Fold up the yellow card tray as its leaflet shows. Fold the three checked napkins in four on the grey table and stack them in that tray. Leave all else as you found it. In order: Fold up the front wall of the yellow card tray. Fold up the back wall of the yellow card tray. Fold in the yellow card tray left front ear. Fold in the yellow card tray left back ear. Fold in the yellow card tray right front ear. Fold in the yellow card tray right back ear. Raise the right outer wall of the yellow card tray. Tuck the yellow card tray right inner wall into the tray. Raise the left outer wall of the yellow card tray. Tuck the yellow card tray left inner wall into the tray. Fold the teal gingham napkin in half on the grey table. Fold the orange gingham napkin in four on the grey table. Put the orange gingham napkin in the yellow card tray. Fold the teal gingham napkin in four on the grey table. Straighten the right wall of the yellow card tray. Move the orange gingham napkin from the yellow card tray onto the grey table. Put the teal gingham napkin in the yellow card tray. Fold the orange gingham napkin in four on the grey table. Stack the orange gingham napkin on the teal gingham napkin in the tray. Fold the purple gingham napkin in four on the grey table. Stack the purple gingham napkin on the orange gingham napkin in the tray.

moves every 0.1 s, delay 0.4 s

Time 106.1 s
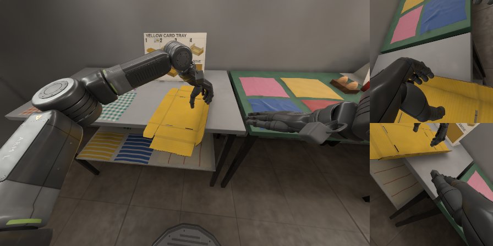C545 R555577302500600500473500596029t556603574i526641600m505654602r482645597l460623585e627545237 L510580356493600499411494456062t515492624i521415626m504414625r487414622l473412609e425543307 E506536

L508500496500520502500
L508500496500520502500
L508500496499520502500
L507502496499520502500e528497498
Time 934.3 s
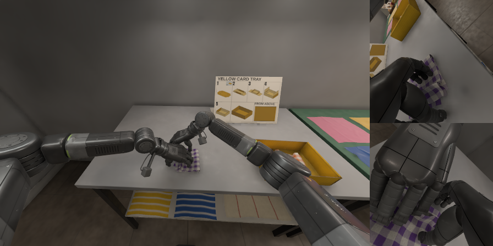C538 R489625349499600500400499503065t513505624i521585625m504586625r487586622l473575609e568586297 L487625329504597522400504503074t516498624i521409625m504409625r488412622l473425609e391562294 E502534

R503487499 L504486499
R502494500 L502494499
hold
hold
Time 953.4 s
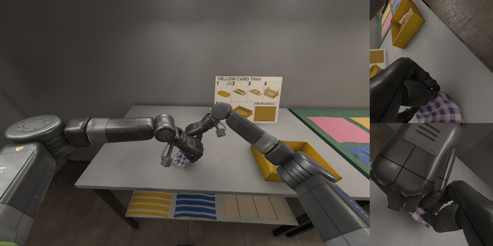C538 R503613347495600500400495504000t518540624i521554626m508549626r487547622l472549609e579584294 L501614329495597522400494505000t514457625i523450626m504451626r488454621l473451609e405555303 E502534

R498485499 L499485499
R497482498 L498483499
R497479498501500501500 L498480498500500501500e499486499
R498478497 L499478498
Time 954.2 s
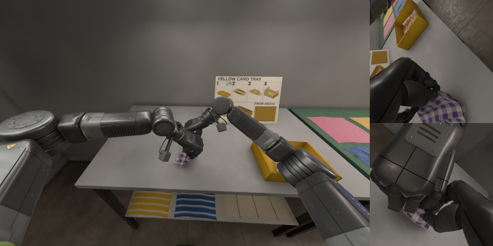C538 R502606347494600501400494505000t518540624i521554626m508549626r487547622l472549609e579581295 L501606329495597523400494505000t514457625i523450626m504451626r488454621l473451609e404552302 E502534

R511480497500501503500 L510480497
R513481496 L512480497501500502500
R514482496500500502500e512492497 L513481496501500503500
R514482496500500502500 L514481496
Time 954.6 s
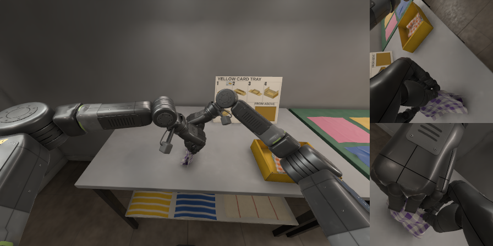C538 R503597347492600501400492505000t518540624i521554626m508549626r487547622l472549609e580578295 L502597328493597523400492505000t514457625i523450626m504451626r488454621l473451609e406546302 E502534

R515483497500501503500 L515483497500501502500e519485503
R516484497 L516484497500501502500e520487503
R517486496500500502500 L516486497500501503500e520489503
R517487496500500502500 L517487496e521491504
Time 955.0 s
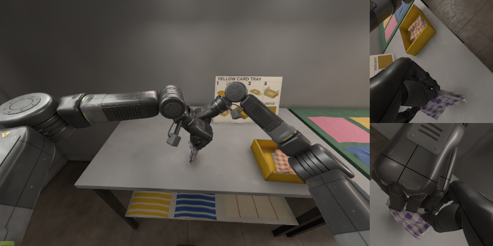C538 R508590345488599501401488506000t518540624i521554626m508549626r487547622l472549609e584575294 L507590327490597523401488506000t514457625i523450626m504451626r488454621l473451609e411541304 E502534

R519489496500501502500 L519488496500500502500
R519490497 L520489496
R520491496500500501500 L520490496501500502500
R519490496500500502500 L519491496
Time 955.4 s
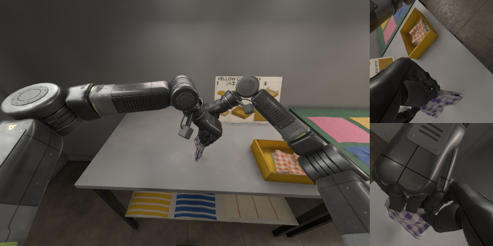C538 R515584344485599501401485506000t518540624i521554626m508549626r487547622l472549609e589573292 L513584326487596523401485507000t514457625i523450626m504451626r488454621l473451609e419536305 E502534

R520490496 L519490496501501502500
R519491497500501502500 L519490497
R518491497 L518490497500501501500
R516492497500500501500 L516492497500500501500
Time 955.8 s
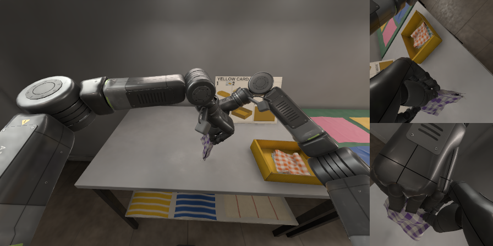C538 R523581343483599501402483507000t518540624i521554626m508549626r487547622l472549609e594573290 L521580325484596524402482507000t514457625i523450626m504451626r488454621l473451609e427533306 E502534

R512492497501500501500 L513493497500500501500
R508494498 L509494497
R504496498 L504496498
hold
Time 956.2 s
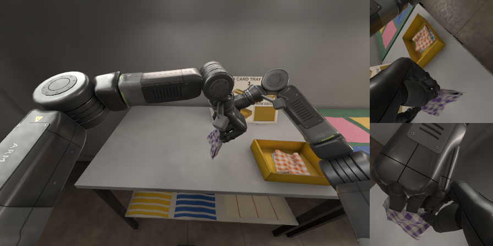C538 R530578342481598501402481508000t518540624i521554626m508549626r487547622l472549609e598572286 L529577324483596524402480508000t514457625i523450626m504451626r488454621l473451610e436531306 E502534

hold
R499499499
hold
hold
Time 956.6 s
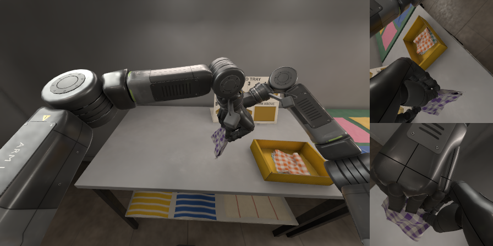C538 R533576342480598502402479508000t518540624i521554626m508549626r487547622l472549609e600572285 L532575323482595524402479508000t514457625i523450626m504451626r488454621l473451609e441530305 E502534

hold
R498499499 L498499499
L497499499
hold
hold
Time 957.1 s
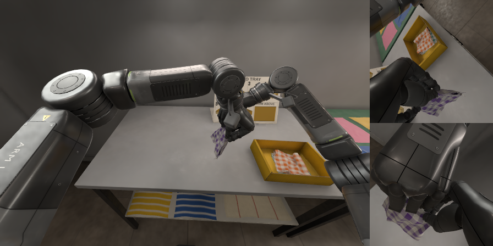C538 R534576342480598502402480508000t518540624i521554626m508549626r487547622l472549609e600572285 L532575323482595524402480508000t514457625i523450626m504451626r488454621l473451609e441530305 E502534

hold
hold
B500494500
B500484500
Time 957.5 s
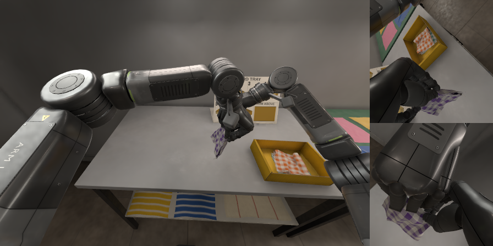C538 R534576342480598502402480508000t518540624i521554626m508549626r487547622l472549609e600572285 L532575324482595524402480508000t514457625i523450626m504451626r488454621l473451609e441530305 E502534

B500472500
R505500499500500501500 B500461500
B501452500
R503499499 B501447500
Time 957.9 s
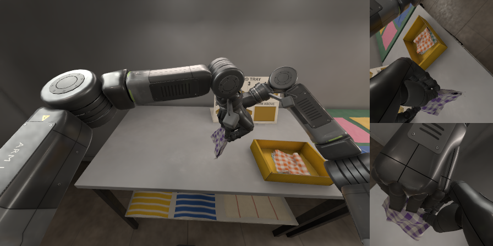C538 R534576342480598502402480508000t518540624i521554626m508549626r487547622l472549609e601572285 L532575323482595524402480508000t514457625i523450626m504451626r488454621l473451609e441530305 E502534

B501443500
B500441501
B501443501
B501446500
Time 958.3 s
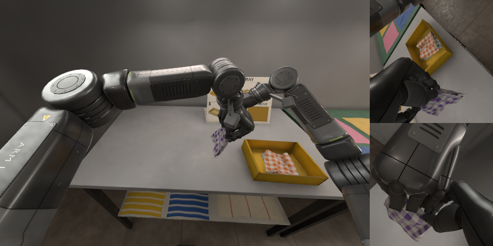C538 R534576342480598502402479508000t518540624i521554626m508549626r487547622l472549609e601572285 L533575323482595524402480508000t514457625i523450626m504451626r488454621l473451609e442530306 E502534

B501452500
R497499499 B500460500
B500470500
B500482500
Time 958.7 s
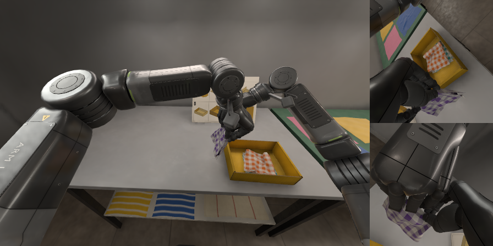C538 R533576342479598502403479508000t518540624i521554626m508549626r487547622l472549609e600572285 L532575323482595524402479508000t514457625i523450626m504451626r488454621l473451609e441530305 E502534

hold
hold
hold
hold
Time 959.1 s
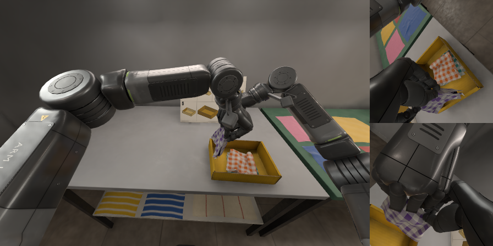C538 R532576342479598502403479508000t518540624i521554626m508549626r487547622l472549609e598572285 L531575324482595524402479508000t514457625i523450626m504451626r488454621l473451609e439530305 E502534

hold
hold
hold
hold
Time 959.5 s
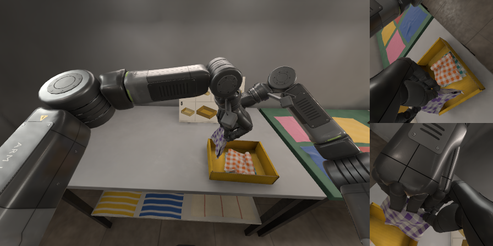C538 R533576342480598502402480508000t518540624i521554626m508549626r487547622l472549609e600572285 L531575324482595524402480508000t514457625i523450626m504451626r488454621l473451609e440530305 E502534

R498499499 L498499499
hold
hold
hold
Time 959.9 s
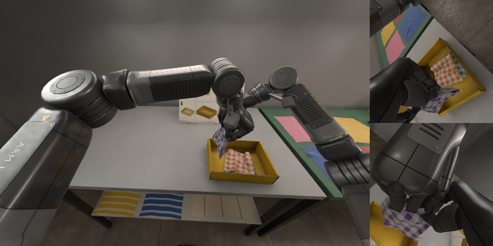C538 R534576342479598502403479508000t518540624i521554626m508549626r487547622l472549609e600572285 L532575323482595524402479508000t514457625i523450626m504451626r488454621l473451609e441530306 E502534

hold
hold
hold
hold
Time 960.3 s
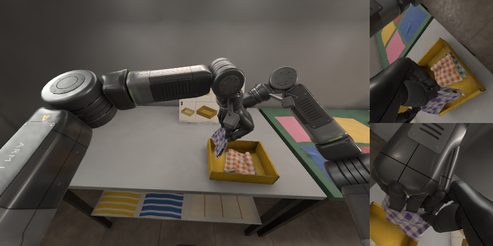C538 R534576342479598502403479508000t518540624i521554626m508549626r487547622l472549609e600572285 L532575323482595524402480508000t514457625i523450626m504451626r488454621l473451609e441530305 E502534

hold
hold
hold
hold
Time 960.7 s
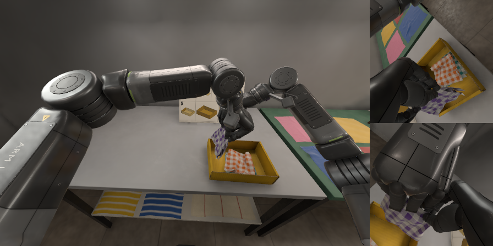C538 R534576342479598502403479508000t518540624i521554626m508549626r487547622l472549609e600572285 L532575323482595524402480508000t514457625i523450626m504451626r488454621l473451609e441530305 E502534

hold
hold
hold
hold
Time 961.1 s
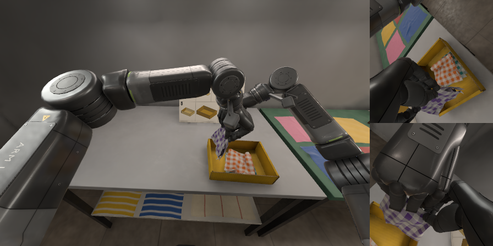C538 R534576342479598502403479508000t518540624i521554626m508549626r487547622l472549609e600572285 L532575323482595524402480508000t514457625i523450626m504451626r488454621l473451609e441530305 E502534

hold
R501501499500500501500 L501501499500500501500
R502502498 L502503498
R504504498500500501500 L503504498500500501500
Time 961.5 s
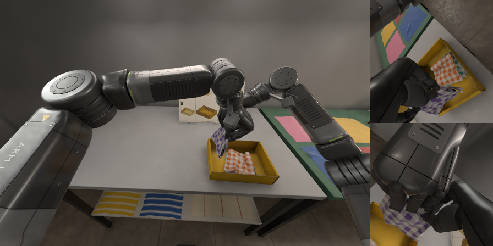C538 R534576342479598502403479508000t518540624i521554626m508549626r487547622l472549609e600572285 L532575323482595524402480508000t514457625i523450626m504451626r488454621l473451609e441530305 E502534

R503503498500500501500 L503504499500500501500
R503504499500500502500 L503504499
R503503499 L503504498501500502500
R503503499 L503503498
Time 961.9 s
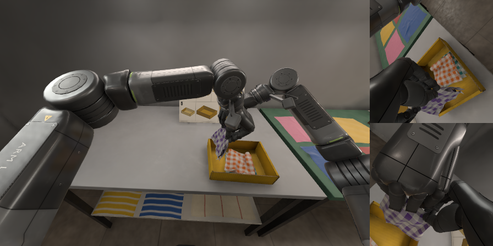C538 R534577342478598502403478508000t518540624i521554626m508549626r487547622l472549609e601573284 L533576323481595524403479508000t514457625i523450626m504451626r488454621l473451609e442530305 E502534

R503503499501500501500 L503503499
R503504498 L503503499500500501500
R503504498500500502500 L503504499
R503503499 L503504498500500501500
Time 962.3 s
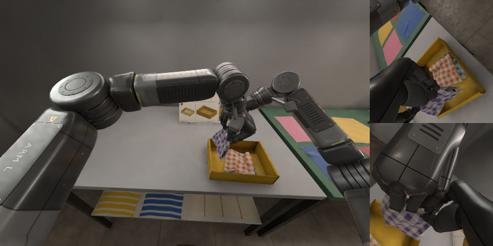C538 R536578341476597502403476508000t518540624i521554626m508549626r487547622l472549609e602574283 L534578323479595524403477508000t514457625i523450626m504451626r488454621l473451609e444531305 E502534

R503503499500500501500 L503504498500500501500
R503503499500500501500 L503503498500500502500
R503503498 L503503499
R504503498500500502500 L503504499501500501500
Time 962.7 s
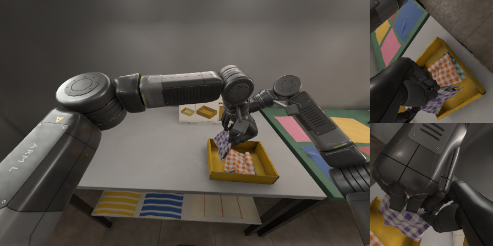C538 R537580341475597502403475508000t518540624i521554626m508549626r487547622l472549609e603576281 L536580323478594524403475508000t514457624i523450626m504451626r488454621l473451609e447531305 E502534

R503504498 L503504499501500501500
R503504499 L503504498
R503503499501500501500 L503503498500500501500
R503503499 L502504498500500502500
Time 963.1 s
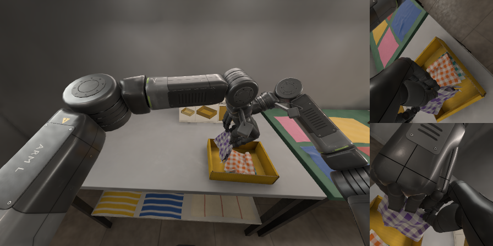C538 R539582341473596502404473508000t518540624i521554626m508549626r487547622l472549609e604577280 L537582323475594524404473508000t514457624i523450626m504451626r488454621l473451609e449532305 E502534

R503504498500500502500 L503504499
R503504499 L503504499
R503504499500500501500 L503504498500501501500
R502503499 L502504498
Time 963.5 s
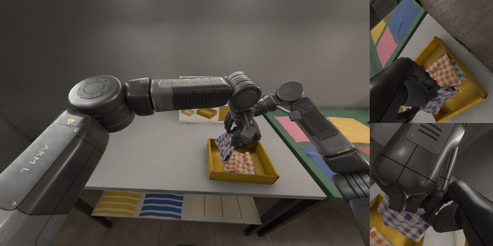C538 R541584341471596502405471508000t518540624i521554626m508549626r487547622l472549609e605578278 L539584323474593525404472508000t514457624i523450626m504451626r488454621l473451609e452533305 E502534

R502503498500500501500 L502504499500500501500
R502503498 L502503499
R502504498500500501500 L502504499501500501500
R502504499 L503504498
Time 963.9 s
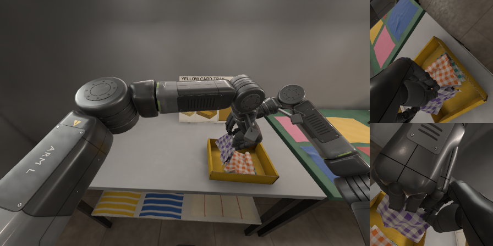C538 R542586341470595502405470508000t518540624i521554626m508549626r487547622l472549609e605580277 L540586323473593525405470508000t514457624i523450626m504451626r488454621l473451609e454534305 E502534

R502504499 L503504498
R503504499500500501500 L502503499500500501500
R503504498 L502504499
R503504498 L502504498
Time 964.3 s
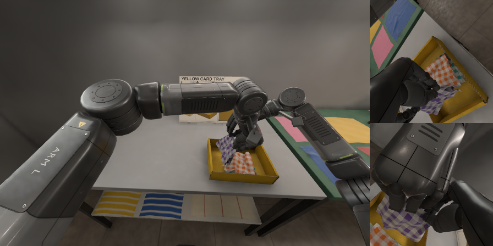C538 R543588341468595502405468508000t518540624i521554626m508549626r487547622l472549609e606581276 L542588322471592525405468508000t514457624i523450626m504451626r488454621l473451609e456535305 E502534

R502503499 L503504498
R502503499501500501500 L502504498500500501500
R502503499 L503504499
R503504498 L503504499
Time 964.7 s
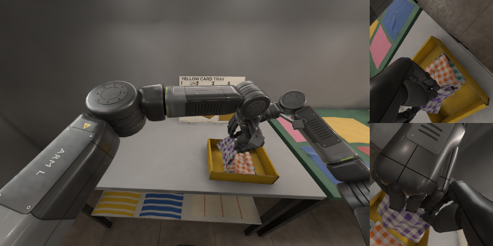C538 R545590341467594502406467508000t518540624i521554626m508549626r487547622l472549609e607582274 L543590322470592525406467508000t514457624i523450626m504451626r488454621l473451609e458536304 E502534

R503503498 L503503499e506507500
R503503499 L503503498e506507500
R503503499 L503503498e505508500
R503504499 L503503498e506508500
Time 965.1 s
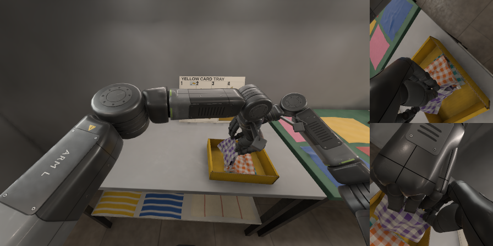C538 R546592341466594503406466507000t518540624i521554626m508549626r487547622l472549609e607583273 L545592322469592525406466508000t514457624i523450626m504451626r488454621l473451609e460537304 E502534

R504503498 L503503499e506504499
R503503498 L503503499e506504499
R504502499 L504503499e506502498
R503503499 L504503498e506503498
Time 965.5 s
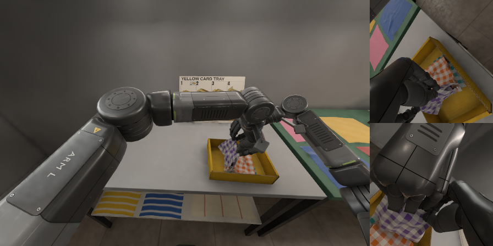C538 R547593340466594503406466508000t518540624i521554626m508549626r487547622l472549609e608584272 L546593322469592525406466508000t514457624i523450626m504451626r488454621l473451609e462539304 E502534

R504502499 L503503499e505501498
R503503498 L502503498e507503499
L501501499e503503499
R500498499500500500500
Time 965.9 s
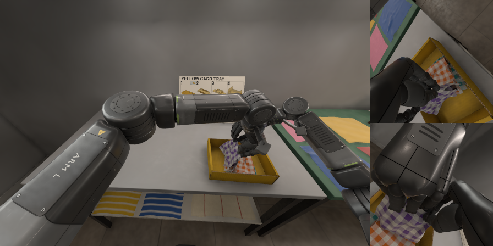C538 R549595340466594503406466508000t518540624i521554626m508549626r487547622l472549609e608584271 L548595322469592525406466508000t514457624i523450626m504451626r488454621l473451609e464541304 E502534

hold
hold
hold
hold
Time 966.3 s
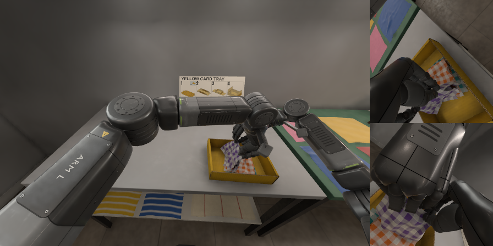C538 R551597340466594503406466508000t518540624i521554626m508549626r487547622l472549609e609584270 L549597322469592525406466508000t514457624i523450626m504451626r488454621l473451609e465541303 E502534

hold
R498498500 L498498499
R497496500 L498497500
R496495501 L497495501
R496494501 L496494501
R495495502 L494495501
R494496502 L494497502
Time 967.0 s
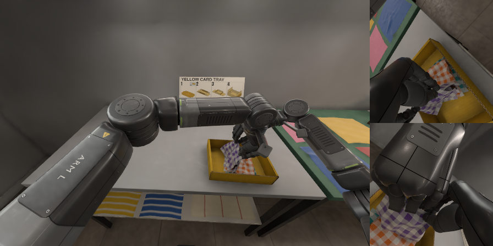C538 R551597340466594503406466508000t518540624i521554626m508549626r487547622l472549609e609585271 L549597322469592525406466508000t514457624i523450626m504451626r488454621l473451609e465542304 E502534

R493498503 L493498503
R493499503 L493499503
R494500503 L493500503
R494501502 L494501502
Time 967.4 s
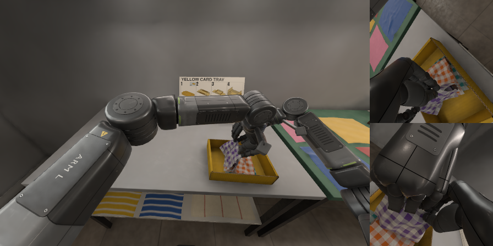C538 R550596341466594503406466508000t518540624i521554626m508549626r487547622l472549609e608584272 L548596323469592525406466508000t514457624i523450626m504451626r488454621l473451609e464541304 E502534

R496503501 L496503501
R498505499 L499505500
R500505499 L500506499
R501505499 L500505499
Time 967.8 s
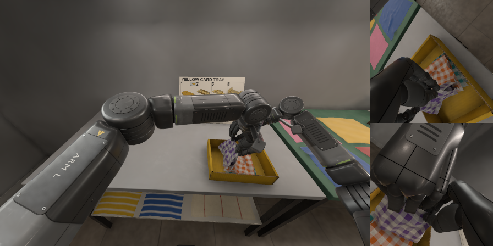C538 R548596343466594503406466508000t518540624i521554626m508549626r487547622l472549609e606584274 L546596324469592525406466508000t514457624i523450626m504451626r488454621l473451609e462541305 E502534

R500503499 L500503499
R500502499 L499502499
R499500499 L499501499
hold
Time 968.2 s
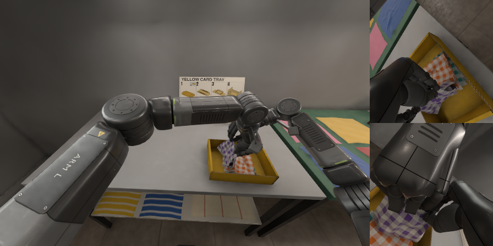C538 R547598343466594503406466508000t518540624i521554626m508549626r487547622l472549609e606585274 L546598325469592525406466508000t514457624i523450626m504451626r488454621l473451609e462543305 E502534

R499499499
hold
hold
R500499499 L500499498
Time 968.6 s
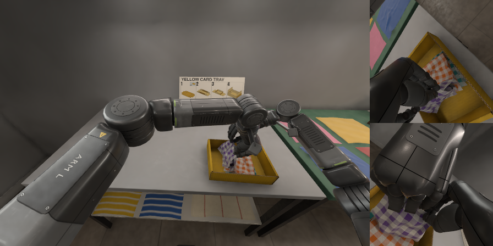C538 R547599343466594503406466508000t518540624i521554626m508549626r487547622l472549609e606586273 L546599325469592525406466508000t514457624i523450626m504451626r488454621l473451609e462544305 E502534

R502499498 L502499498
R504500498 L504500498
R505500498 L505501498
R505500498 L505501498
R505500498 L505500498
R505501498 L505500498
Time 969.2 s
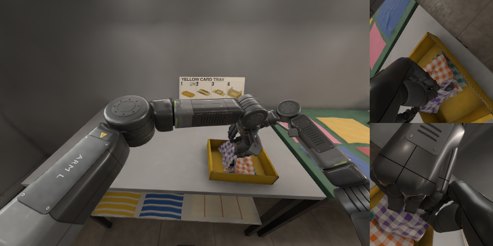C538 R548599343466594503406466508000t518540624i521554626m508549626r487547622l472549609e606586273 L546599325469592525406466508000t514457624i523450626m504451626r488454621l473451609e462544305 E502534

R505501498 L505500498
R505501498 L504501498
R505500499 L504501498
R504500499 L504501498
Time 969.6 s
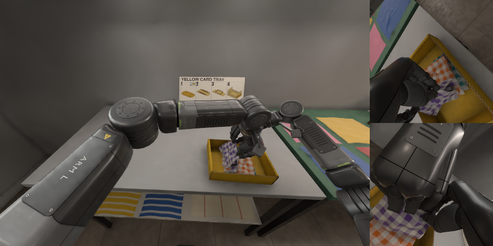C538 R550600343466594503406466508000t518540624i521554626m508549626r487547622l472549609e607586272 L549600324469592525406466508000t514457624i523450626m504451626r488454621l473451609e465544304 E502534

R504501498 L505501498
R505501497 L505501498
R505501498500500499500 L505501498500500499500
R504501498 L504501498
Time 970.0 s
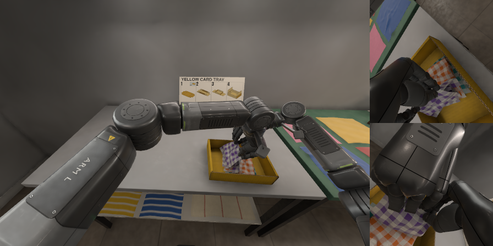C538 R553601342466594503406466508000t518540624i521554626m508549626r487547622l472549609e608586271 L551601324469592525406466508000t514457624i523450626m504451626r488454621l473451609e467545303 E502534

R504502498500500499500 L504502498
R504502498500500499500 L504502498500500499500
R504501498 L504502498
R504501498500500499500 L504501498
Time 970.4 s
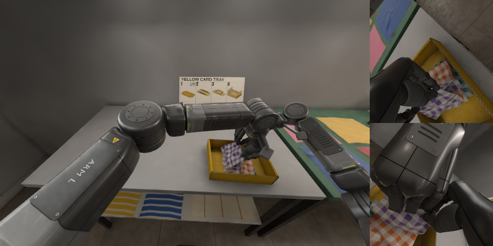C538 R555602342466594503406466508000t518540624i521554626m508549626r487547622l472549609e608586270 L553602324469592525406466508000t514457624i523450626m504451626r488454621l473451609e469546303 E502534

R504502498 L504502498500500499500
R504502498500500499500 L504502498
R504502498 L504502498501500499500
R504502498500500499500 L503502498501500499500
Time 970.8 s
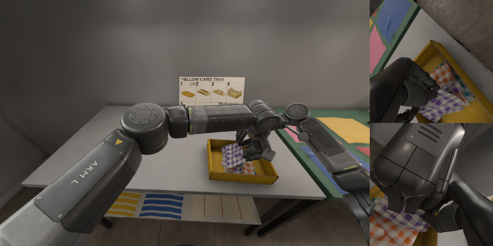C538 R557603342467595503406467508000t518540624i521554626m508549626r487547622l472549609e609586270 L555603323470592525406467508000t514457624i523450626m504451626r488454621l473451609e471547302 E502534

R504503498500500498500e504497498 L503502497500500498500
R504503498 L503503497
R503502498500500498500 L504503498500500498500
R503502498 L504502498500500498500
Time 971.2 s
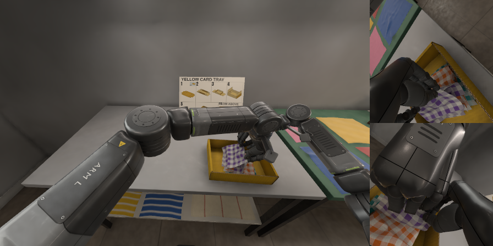C538 R559604341469595503405468508000t518540624i521554626m508549626r487547622l472549609e610586269 L558604323471592525406468508000t514457624i523450626m504451626r488454621l473451609e473548301 E502534

R503502498500500498500 L503503498500500498500
R503503498500500498500 L502503498500500498500
R503503498500500498500 L502503498500500498500e502509500
R503503498500500498500 L503503498500500497500e502510500
